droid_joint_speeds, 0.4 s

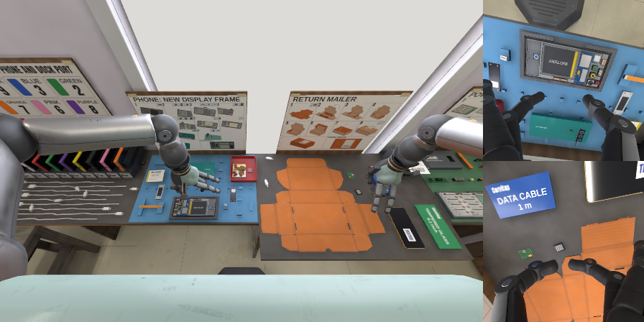R joints 94 69 -122 88 -62 3 -65, 473 -509 71, 0 1 -100, -99 11 0, 14, tips 0 -17 129, 23 102 129, 0 14 131, -23 103 129. L joints 83 41 -105 108 -72 -11 72, 458 190 73, -1 -1 -100, -10 99 -1, 61, tips 0 40 145, 23 -103 129, 0 -38 147, -23 -103 129. Torso joints 805. Base. Head 0 54. Camera 128 -4 720, 59 0 -81, 0 -100 0

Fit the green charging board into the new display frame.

[-0.12, -0.26, 0.01, -0.36, 0.04, 0.16, -0.05, 0.89, 0.000, 0.000, 0.000, 0.000, 0.000, 0.000, 0.000, 0.000, 0.000, 0.000, 0.000, 0.000, 0.00, -0.01, 0.00, -0.01, 0.00, 0.00, 0.00, 0.52, 0.000, 0.000, 0.000, 0.000, 0.000, 0.000, 0.000, 0.000, 0.000, 0.000, 0.000, 0.000, 0.000, 0.000, 0.000, 0.000, 0.00, 0.00]
